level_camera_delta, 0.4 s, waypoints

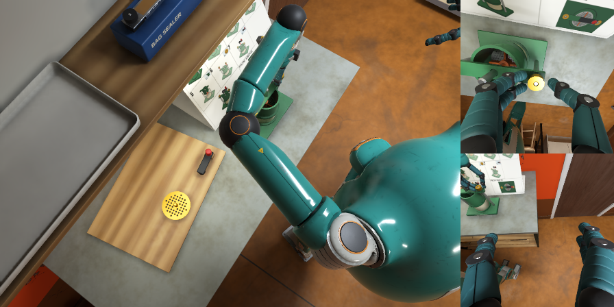R 564 735 603, -59 71 39, 56 0 83, 126, tips 0 -75 146, 12 74 147, -12 74 147. L 142 886 542, 1 100 0, 48 0 88, 33, tips 0 26 146, 12 -24 146, -12 -24 147. Base. Camera 1048, -1 95 30, 100 1 0

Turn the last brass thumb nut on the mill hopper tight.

R500500500t500500500i500500500m500500500 L498501499499388500500t500499500i500500500m500500500 B500500500
